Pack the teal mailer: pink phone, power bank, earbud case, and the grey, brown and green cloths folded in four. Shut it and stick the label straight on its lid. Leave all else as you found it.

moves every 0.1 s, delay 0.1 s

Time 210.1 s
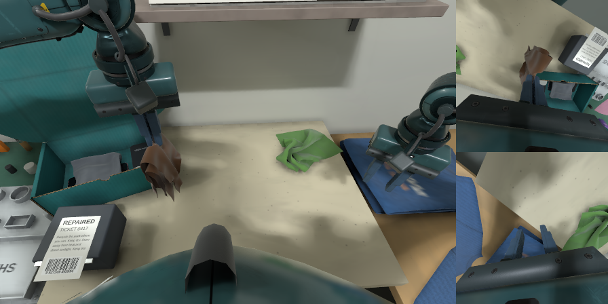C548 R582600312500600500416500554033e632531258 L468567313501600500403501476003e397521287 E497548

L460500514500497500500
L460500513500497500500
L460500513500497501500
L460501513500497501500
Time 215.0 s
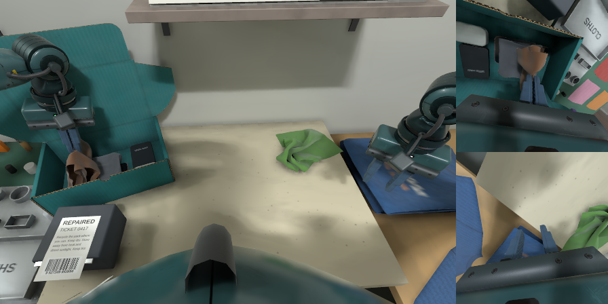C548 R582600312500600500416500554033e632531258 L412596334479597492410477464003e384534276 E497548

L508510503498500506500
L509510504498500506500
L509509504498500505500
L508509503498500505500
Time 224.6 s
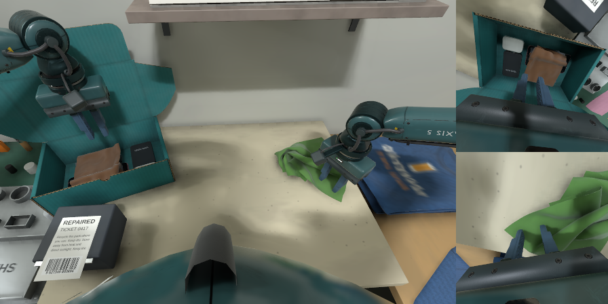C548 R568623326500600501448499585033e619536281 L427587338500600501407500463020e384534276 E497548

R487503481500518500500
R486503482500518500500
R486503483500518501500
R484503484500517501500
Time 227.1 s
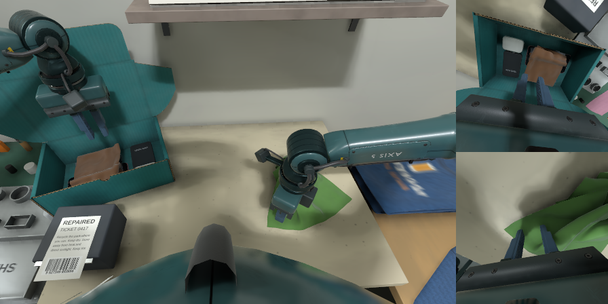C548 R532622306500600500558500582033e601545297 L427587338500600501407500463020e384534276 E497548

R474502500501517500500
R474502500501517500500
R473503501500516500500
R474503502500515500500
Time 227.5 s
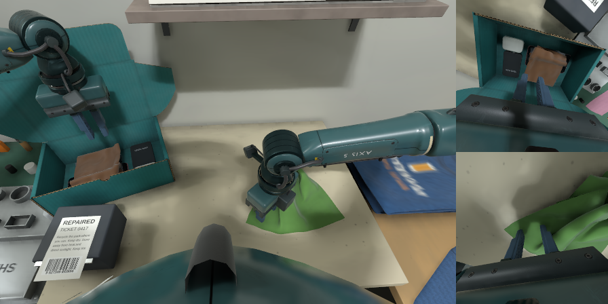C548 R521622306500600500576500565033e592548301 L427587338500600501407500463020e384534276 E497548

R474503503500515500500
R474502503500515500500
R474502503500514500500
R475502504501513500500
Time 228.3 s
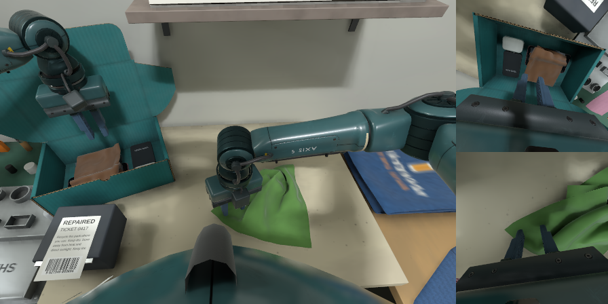C548 R503623309500600500593500537033e577552306 L427587338500600501407500463020e384534276 E497548

R499503500
hold
hold
R501498499500499499500 L506501496500499500511
R502492499500497499500 L514501490499498499500
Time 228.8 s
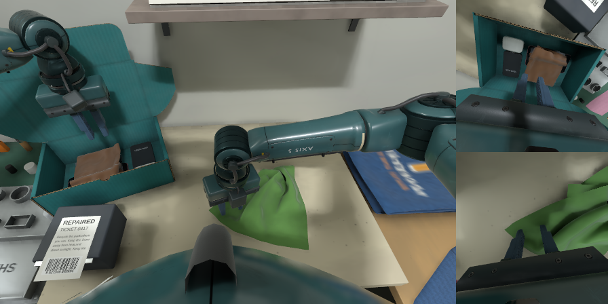C548 R503623309500600500593500536033e577552306 L427587338500600501407500463020e384534276 E497548

R503484498500495500500 L522501484499497499500
R505480497500494500496 L526500480500496500500
R509482496500491500500 L527501481500495500500
R513487495499489500500 L524502484500496500500
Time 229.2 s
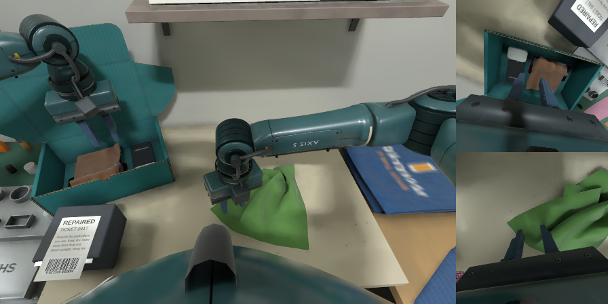C548 R505616308500600500590500543029e579548307 L436587331500600500409500458031e384534276 E497548

R518492493499486500500 L521503487499496500500
R522496491500484500500 L519504489500496500500
R524499490500483499500 L517504490500496500500
R524499490500483499500 L517504491500497500500e505498505
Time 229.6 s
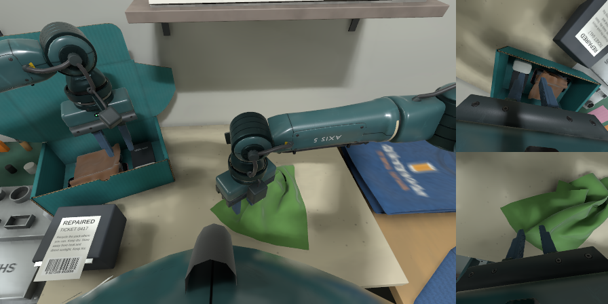C548 R512613304500600500580500560029e588546304 L445588326500600500412500453031e386535279 E497548

R523498490500483500500 L517504492500497500500
R524498490500483500500 L517503492500496500500
R524499490499483500500 L517504491499496500500
R524499491499483500500 L517504491500497499500
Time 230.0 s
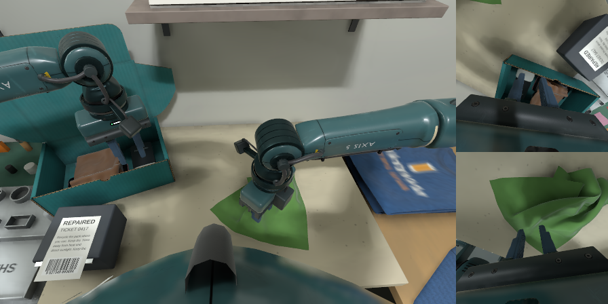C548 R522612300500600500562500578029e597544299 L452590322500600500414500448031e389535282 E497548

R523499491500484500500 L517504491500497499500
R523500490500484499500 L518504491500496500500
R521501491500485499500e519494487 L519506492500496500500
R519502492500487500500e517493487 L522509493500496500500
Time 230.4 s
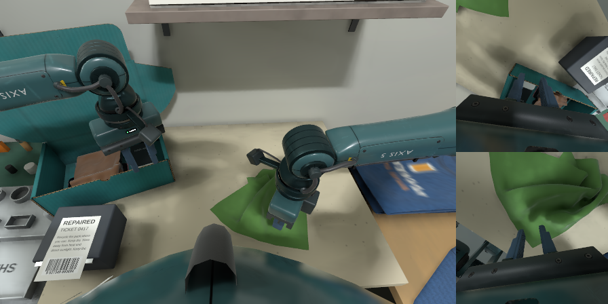C548 R532612296500600500542500591029e606542294 L459592318500600500417500444031e392536285 E497548

R517504494500489500500e516497487 L525512494500496500500
R515506494499490500500 L528514494500496500500
R513509495499491500500 L530516494500495500500
R510510495500493500500 L531518495500495500500
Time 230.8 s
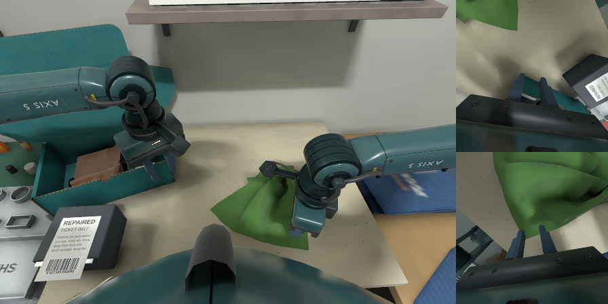C548 R538614294500600500529500596029e611542289 L468596316500600500420500440031e398538289 E497548

R509511496500494499500 L533520495500496500500
R509510497500495499500 L533520495500496500500
R507509498500496500500 L528516496500496499500
R505506498500497500500 L520512497501497499500
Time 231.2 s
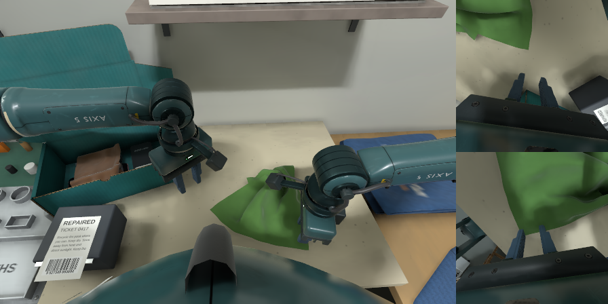C548 R543618292501600500519500598029e614543286 L483605313500600499425499434031e411544297 E497548

R502503499 L510506498
hold
R500500500 L500500500500500500500
hold
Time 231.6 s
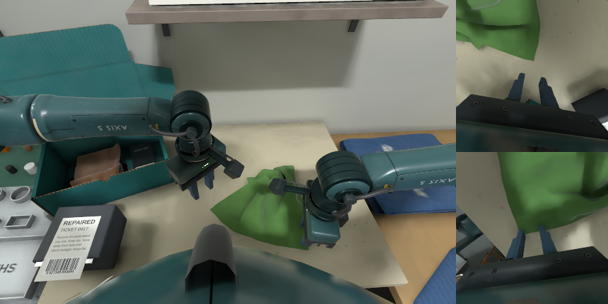C548 R543620292501600500517500599029e615544285 L487607313500600500426500432031e413545297 E497548

R500500500
R500502499
R499505499500500501500
R499506498
R500505498
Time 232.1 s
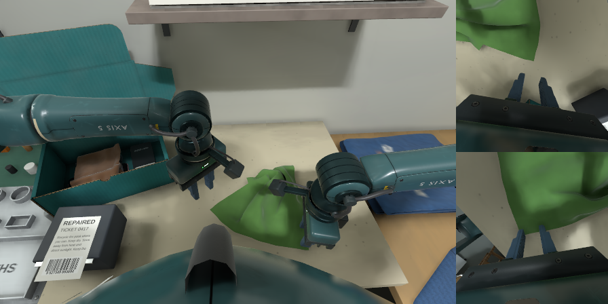C548 R543620291500600500517500599029e615544285 L487607313500600500426500432031e413545297 E497548

R500503499
hold
hold
hold
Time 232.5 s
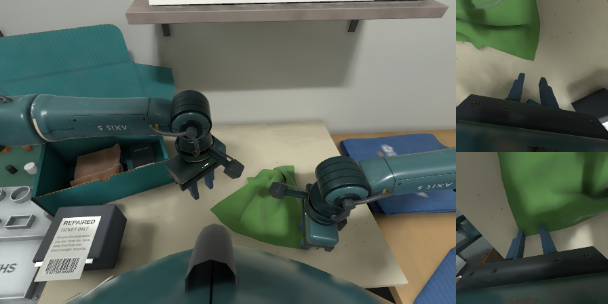C548 R543622291500600500517500599029e615545285 L487607313500600500426500433031e413545297 E497548

R500501500
R500502500
R500503500
R500503500
R500503500
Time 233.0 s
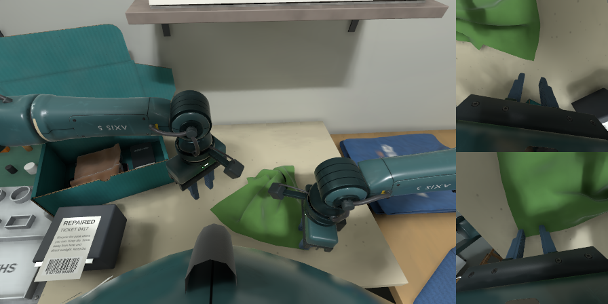C548 R543623291500600500517500599029e615545285 L487607313500600500426500432031e413545298 E497548

hold
R500503500500500500493
hold
R500502500
hold
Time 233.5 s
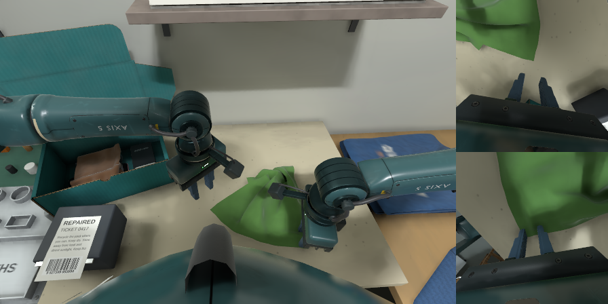C548 R543623291500600500517500599023e615545285 L487607313500600500426500432031e413545298 E497548

R500502500500500500493
hold
R501503500
hold
R501503500500500500494
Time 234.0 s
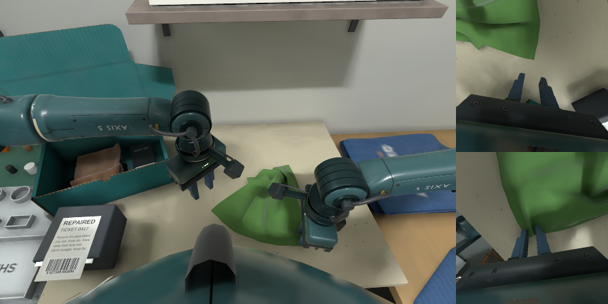C548 R543623291500600500516500599016e615545285 L487607313500600500426500433031e413545298 E497548

hold
R500502500
hold
R500503500500500500496
hold
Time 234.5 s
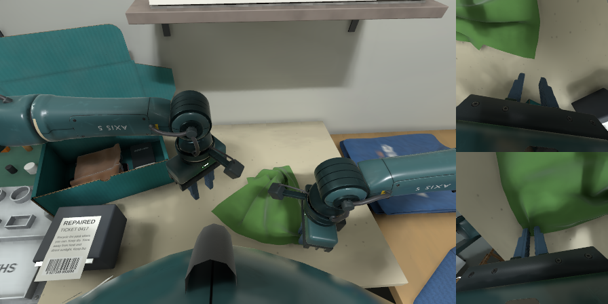C548 R543622291500600500516500599007e615545285 L487607313500600500426500433031e413545298 E497548

R501503499500500500497
hold
hold
R501502499
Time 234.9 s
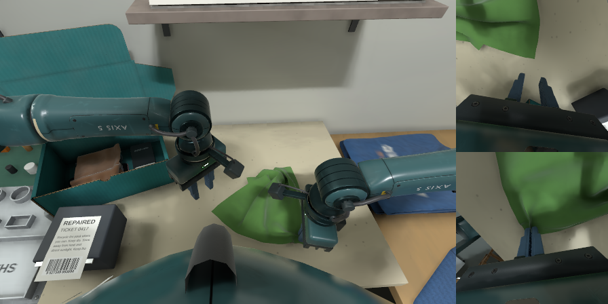C548 R543622291500600501516500599002e615545285 L487607313500600500426500433031e413545297 E497548

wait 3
R500502499500500501500 L504503500
R500501499500501502500 L508506499
R500500499500501504500 L512510498
R500498499500500506500 L514512498
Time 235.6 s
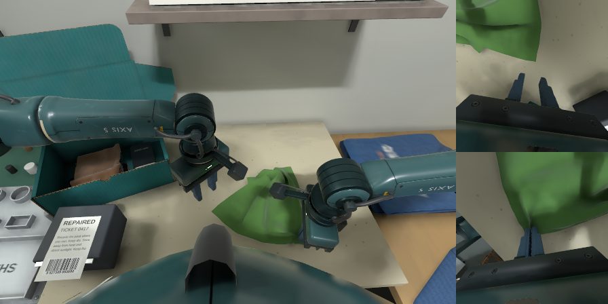C548 R543622291497600501517500599002e616545284 L490609312500600500426500433031e416546298 E497548

R500498499500500508500 L515513497
R500497499501500509500 L513514497
R499497499502500510500 L510514498
R499497500502500511500 L508514499500500500500
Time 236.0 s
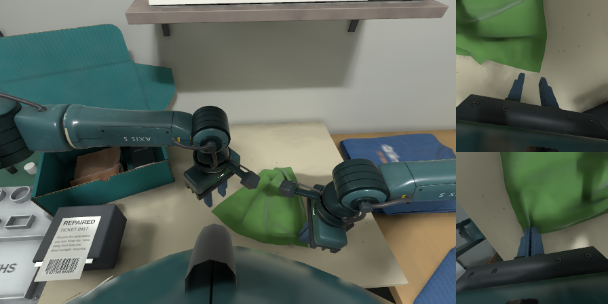C548 R543621291485599502517500599002e622545276 L495615311500600500426500433031e421550300 E497548

R500498500502500510500 L505512499
R500498500502500508500 L503509500
R500499500501500505500 L502505500
hold
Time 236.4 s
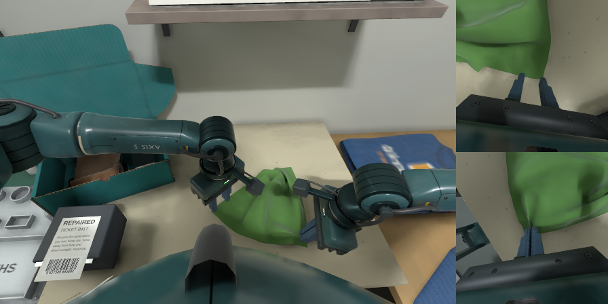C548 R543620291473596504517500599002e626544269 L497619311500600500426500433031e423552300 E497548

L500500500
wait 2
L500501499
L501502499
L502504498
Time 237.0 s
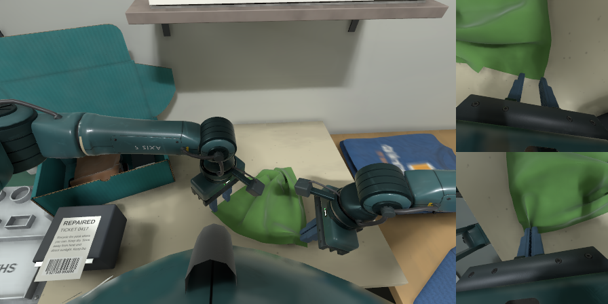C548 R543620291473596504517500599002e626544269 L497619311500600500426500433031e423552300 E497548

L502505498
L502505498
L501503499
L501502499
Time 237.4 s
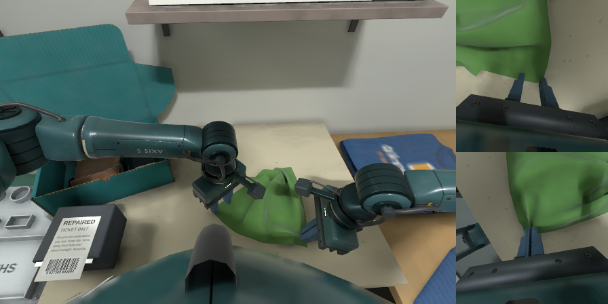C548 R543620291473596504517500599002e626544269 L498621310500600500426500432031e424553300 E497548

hold
L500500500
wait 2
L500501500
L500503500
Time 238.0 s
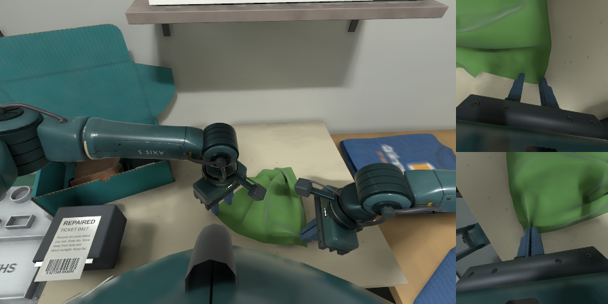C548 R543620291473596504517500599002e626544269 L498621310500600500426500432031e424553300 E497548

L500504500
L500504500
L500504500
L500504500500500501493
